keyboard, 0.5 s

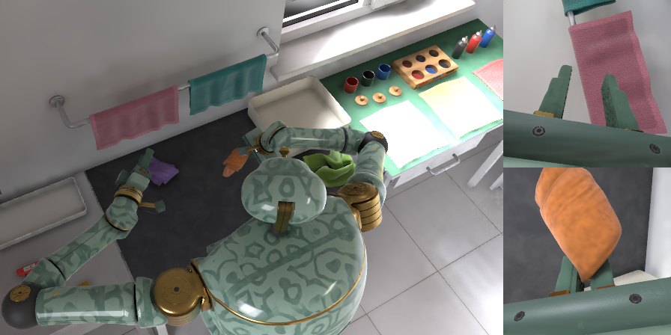R 61 1270 903, -41 86 30, -56 -50 66, 8. L -221 1108 768, 20 5 98, -48 88 5, 34. Base. Camera 1451, 5 83 56, 100 -6 0

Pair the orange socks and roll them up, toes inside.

R> d11 f24 w8 e1 x3 L> a14 r10 s2 k10 q5 l15
